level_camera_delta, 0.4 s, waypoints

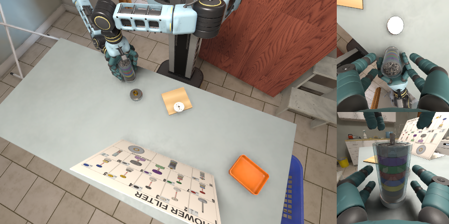R -210 665 492, 65 7 -76, -76 0 -65, 75, tips 19 -46 131, 19 45 131, -19 46 131, -19 -46 131. L -195 567 457, 0 100 0, -89 0 -45, 64, tips 19 40 131, 19 -40 131, -19 -40 131, -19 40 131. Base. Camera 725, -1 93 38, 100 1 0

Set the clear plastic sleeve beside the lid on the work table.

R500500500500500500501t500500500i500501500m500500500r500500500 L488519530500523500500t500501500i500500500m500500500r500501500 B500500500
